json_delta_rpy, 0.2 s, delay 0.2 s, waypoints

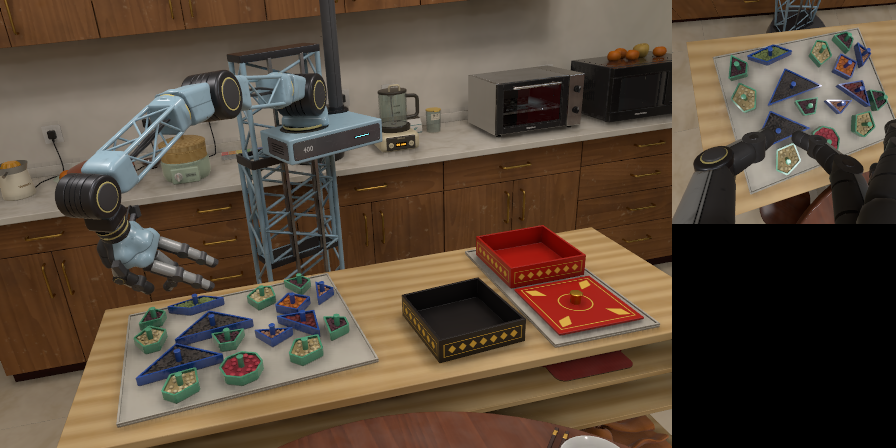R 552 -663 227, -29 33 -90, 60 79 10, 21, tips 0 -24 176, 30 125 157, 0 21 178, -30 125 157. Base. Camera 1674 -870 782, -79 47 -39, 54 84 -9

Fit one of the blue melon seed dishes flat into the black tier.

{"arm": {"position": {"x": 0.0, "y": 0.0, "z": -47.3}, "thumb": {"thumb_x": 0.0, "thumb_y": 0.1, "thumb_z": 0.1}, "index": {"index_x": 0.0, "index_y": 0.1, "index_z": -0.1}, "middle": {"middle_x": 0.0, "middle_y": 0.8, "middle_z": 0.1}, "ring": {"ring_x": 0.0, "ring_y": 0.1, "ring_z": -0.1}}}
